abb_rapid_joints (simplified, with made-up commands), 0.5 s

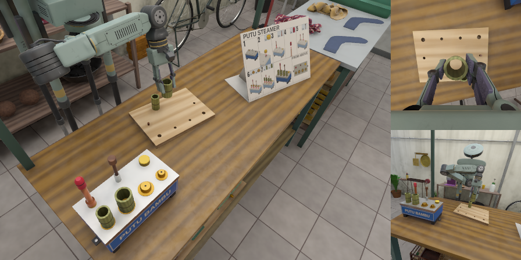R joints 53 109 -65 135 -78 97 100, 577 89 169, 31 -8 -95, -25 -97 0, 42. Torso joints 618. Base. Camera 1125 -448 781, -39 54 -75, 76 65 7
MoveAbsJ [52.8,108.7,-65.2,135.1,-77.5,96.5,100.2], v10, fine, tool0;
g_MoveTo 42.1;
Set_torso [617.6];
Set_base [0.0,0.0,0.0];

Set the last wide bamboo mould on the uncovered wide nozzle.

MoveAbsJ [62.0,106.5,-66.5,124.0,-81.5,99.9,91.5], v300, fine, tool0;
g_MoveTo 36.6;
Set_torso [618.9];
Set_base [-0.1,0.1,0.0];
